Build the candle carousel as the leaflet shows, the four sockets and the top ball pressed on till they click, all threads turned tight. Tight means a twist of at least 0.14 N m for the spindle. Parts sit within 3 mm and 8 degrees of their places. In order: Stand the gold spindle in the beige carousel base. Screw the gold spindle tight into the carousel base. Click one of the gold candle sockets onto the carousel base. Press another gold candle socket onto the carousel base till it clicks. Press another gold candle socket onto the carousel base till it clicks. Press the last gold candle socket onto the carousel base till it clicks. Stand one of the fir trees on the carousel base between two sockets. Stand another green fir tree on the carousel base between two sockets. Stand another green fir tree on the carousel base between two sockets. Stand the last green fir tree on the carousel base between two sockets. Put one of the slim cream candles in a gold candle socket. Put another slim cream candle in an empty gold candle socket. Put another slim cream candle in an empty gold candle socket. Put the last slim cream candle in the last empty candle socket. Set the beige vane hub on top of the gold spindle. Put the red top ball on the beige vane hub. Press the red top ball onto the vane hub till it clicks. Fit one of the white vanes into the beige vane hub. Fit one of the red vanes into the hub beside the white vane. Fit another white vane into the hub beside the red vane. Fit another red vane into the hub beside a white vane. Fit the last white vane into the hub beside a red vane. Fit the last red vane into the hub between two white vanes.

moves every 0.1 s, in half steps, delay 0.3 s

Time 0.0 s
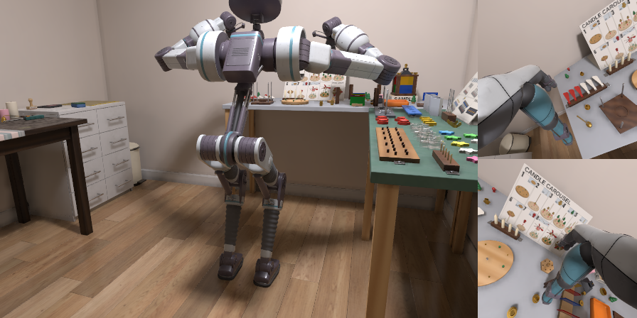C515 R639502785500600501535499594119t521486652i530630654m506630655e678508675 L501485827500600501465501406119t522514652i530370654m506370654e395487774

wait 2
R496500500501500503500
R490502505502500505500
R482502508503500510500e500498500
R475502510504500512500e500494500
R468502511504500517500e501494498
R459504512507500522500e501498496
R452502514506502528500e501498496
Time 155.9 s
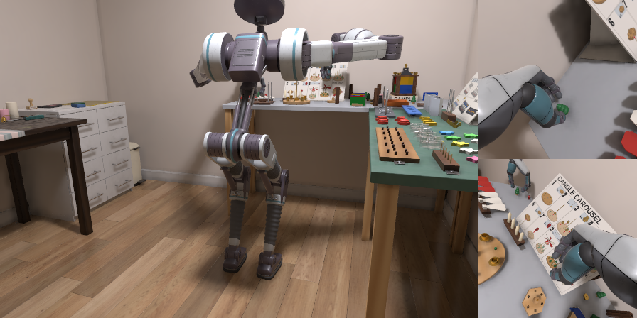C515 R646517819500600501483499599025t521535653i534581654m509581654e687481686 L540546903504600503420505440036t521471654i533414655m509414654e440514806

L500504500t500495500i500507500m500505500
Lt500495500i500507500m500505500
Lt500497500m500505500
Lt500500499i500501499m500505500
Lm500505500
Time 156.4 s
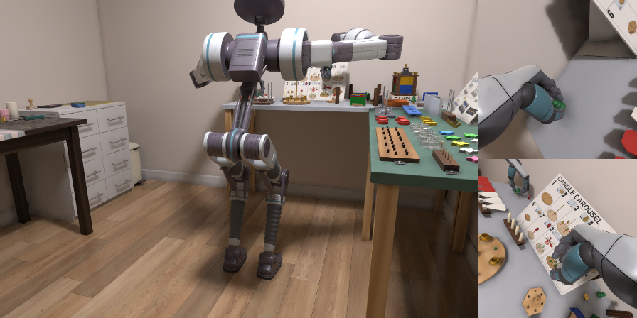C515 R646517819500600501483499599025t521535653i534581654m509581654e687481686 L540549903504600503420505440018t521461654i534424655m509422655e440515806

Lt501494499i500505499m500501500
Lt501489498i499507499m500501499
Lt501487497m499502498
L500500500m499503498
L500496500i499507498m500504498
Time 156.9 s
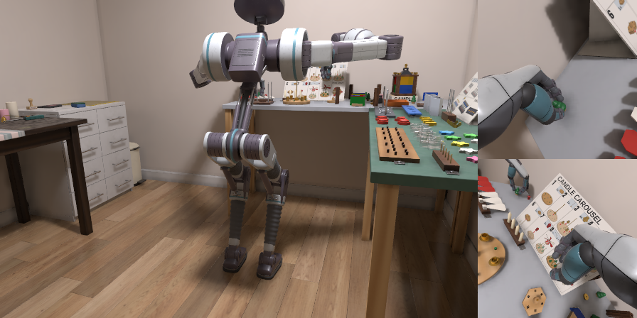C515 R646517819500600501483499599025t521535653i534581654m509581654e687481686 L540549903504600503420505440015t521461654i534426655m509426655e440515806

L500490500m500504498
L500482500i498508497
L500476500
L500472500
L500474500
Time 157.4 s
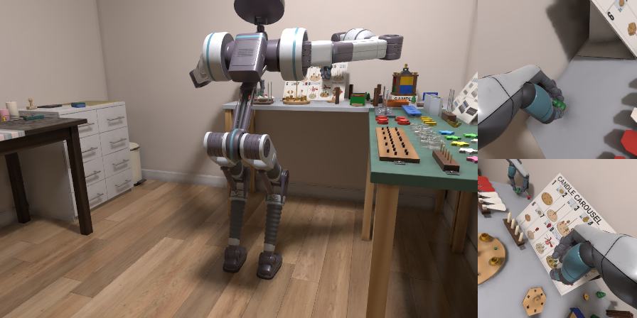C515 R646517819500600501483499599025t521535653i534581654m509581654e687481686 L540548903504600503420505440013t520459653i535426656m509426654e440515806

L500480500t503489497
L502486501
L502490501t503488497
L500496500t502488497i498509497
Lm500504498
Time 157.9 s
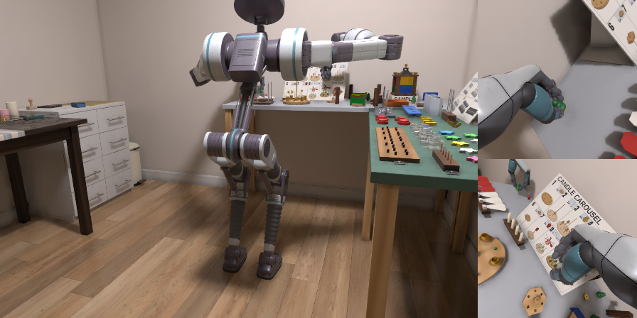C515 R646517818500600501483499599025t521535653i534581654m509581654e687481686 L540542903504600503420505440013t521459653i534426655m509426654e440513807

hold
L501498498
L504486489t503487496
L509472478501504498500
L516456463501506498500i498510497
L520446452501508498500e483480500
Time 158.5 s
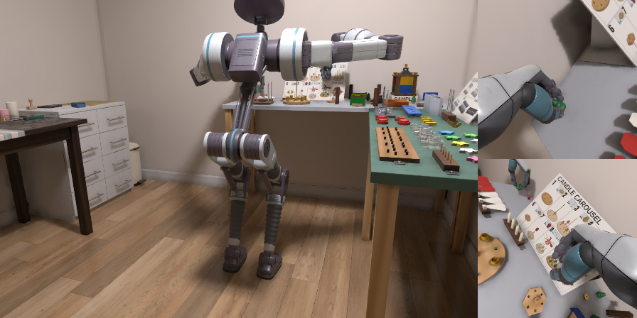C515 R646517819500600501483499599025t521535653i534581654m509581654e687481686 L540541903504600503420505440013t521459653i534426655m509426654e440512807

L525434439503510499500
R500500500 L529430430503512499500
L533434420501512498500
L535446413499512497500
L538462405499512497500
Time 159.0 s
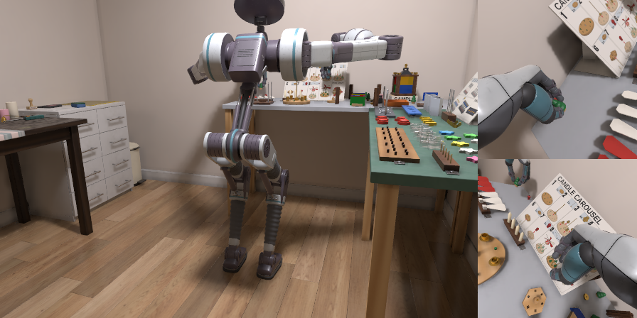C515 R646517819500600501483499599025t521535653i534581654m509581654e687481686 L544530893505600504417507444012t521459653i534426655m509426654e437509806

L540478400501514498500e487498495
L544490397501514496500e487502495
L544496395500512496500
L544502390499512497500
L544504390499514497500
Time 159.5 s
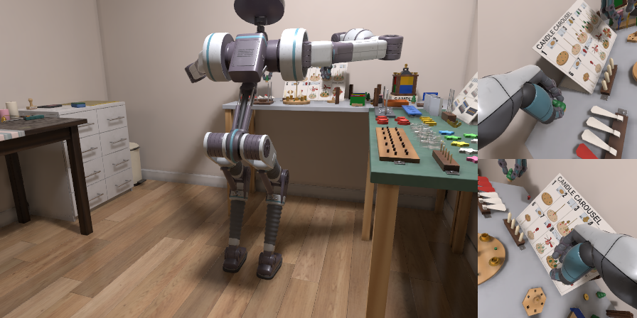C515 R646517819500600501483499599025t521535653i534581654m509581654e687481686 L553517870508600506412509454012t521459653i534426655m509426654e433507805

L546506391501514498500
L544508395501512498500e508510501
L544518397501512498500e508512501
L540530402499512497500e509520499
L538546407499514497500e511530498
